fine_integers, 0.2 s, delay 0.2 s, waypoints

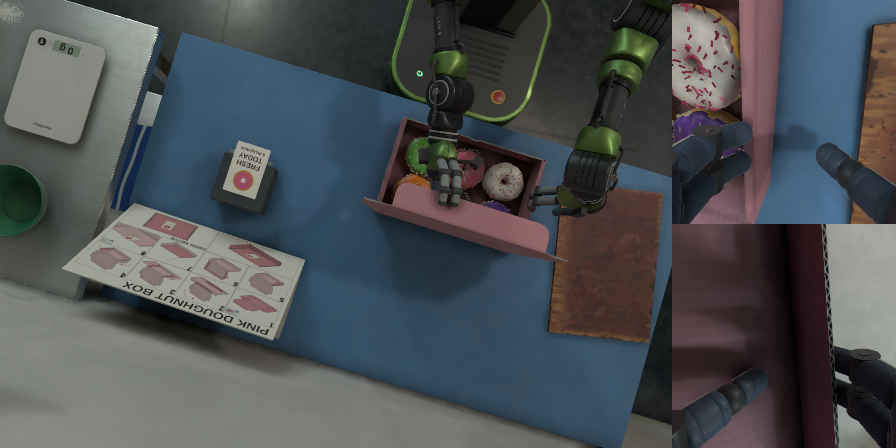R 641 -60 245, 86 20 47, -48 1 88, 34, tips 0 -20 143, 12 32 146, -12 31 146. L 555 186 73, 20 -23 -95, 1 97 -23, 44, tips 0 31 146, 12 -30 146, -12 -30 147. Base. Camera 768 -239 1377, -3 -1 -100, -29 96 0
64112,-6016,24541,6991,9910,14982,3416,0,-1976,14256,1151,3216,14609,-1151,3083,14595,55450,18633,7255,-169,29181,-3399,4366,0,3093,14570,1152,-2983,14633,-1151,-2983,14670,0,0,0

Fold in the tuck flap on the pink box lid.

64095,-6046,28466,8882,11583,14454,6048,0,-4087,14588,1152,3724,14693,-1151,3791,14662,55405,18679,6413,38,29260,-2988,4051,0,3065,14566,1151,-2292,14701,-1151,-3027,14666,-20,-57,-6
